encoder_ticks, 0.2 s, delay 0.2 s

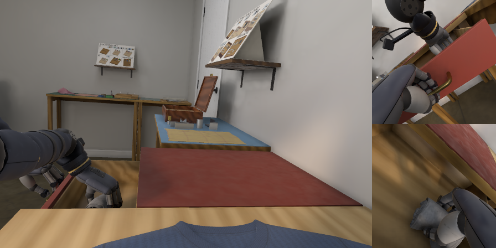R joints 39 68 -67 128 -157 82 -85, 434 -317 697, 0 0 -100, 86 -51 0, 24, tips 15 25 125, 21 64 126, 4 64 125, -13 59 122, -28 60 109. L joints 35 2 -97 111 -30 -82 73, 333 -190 713, 44 -25 -87, -74 45 -50, 0, tips 16 -47 122, 22 -58 124, 4 -58 124, -12 -61 121, -27 -59 109. Torso joints 557. Base. Camera 187 -923 1067, 64 75 -17, 76 -64 8
2487,2826,1280,3502,258,2983,1080,24,15,25,125,21,64,126,4,64,125,-13,59,122,-28,60,109,2444,2069,940,3309,1712,1112,2880,0,16,-47,122,22,-58,124,4,-58,124,-12,-61,121,-27,-59,109,557,0,0,2048

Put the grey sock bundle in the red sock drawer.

2489,2827,1281,3504,260,2985,1080,59,15,2,126,21,89,128,4,91,128,-13,88,125,-30,84,109,2442,2071,941,3312,1711,1114,2886,0,19,-73,107,20,-42,117,4,-53,122,-12,-56,119,-26,-55,108,557,0,0,2048
